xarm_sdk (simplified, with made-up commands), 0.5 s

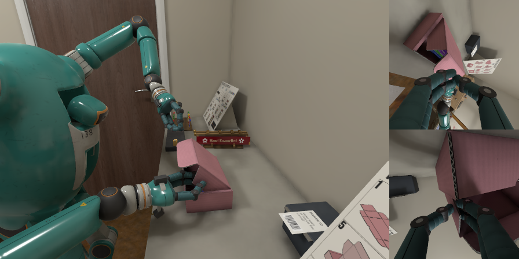R 480 -166 95, 92 38 -10, -38 92 8, 0, tips 0 -8 145, 12 6 146, -12 7 146. L 430 25 200, 41 -70 -59, 51 -36 78, 0, tips 0 5 144, 12 -4 146, -12 -4 146. Base. Camera 430 -646 425, 8 94 -33, 100 -9 -2
right.set_servo_cartesian([480.4, -166.4, 95.4, 141.2, 82.8, 163.7])
right.set_gripper_position(0)
right.move_thumb(0.0, -7.6, 144.5)
right.move_index(11.5, 5.6, 146.2)
right.move_middle(-11.5, 7.3, 146.0)
left.set_servo_cartesian([430.4, 24.9, 199.6, 126.8, 12.1, 39.2])
left.set_gripper_position(0)
left.move_thumb(0.0, 5.1, 143.8)
left.move_index(11.5, -4.2, 145.8)
left.move_middle(-11.5, -4.0, 145.8)
base.move(0.0, 0.0, 0.0)

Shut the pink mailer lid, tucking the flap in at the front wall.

right.set_servo_cartesian([481.5, -167.4, 93.5, 142.6, 82.6, 165.0])
right.set_gripper_position(2)
right.move_thumb(0.0, 9.5, 136.4)
right.move_index(11.5, -17.3, 132.3)
right.move_middle(-11.5, -15.6, 133.0)
left.set_servo_cartesian([434.8, -46.8, 199.3, 134.7, 0.3, 29.5])
left.move_thumb(0.0, 4.1, 143.8)
left.move_index(11.5, -3.7, 145.6)
left.move_middle(-11.5, -2.9, 145.8)
base.move(0.0, -0.1, 0.0)
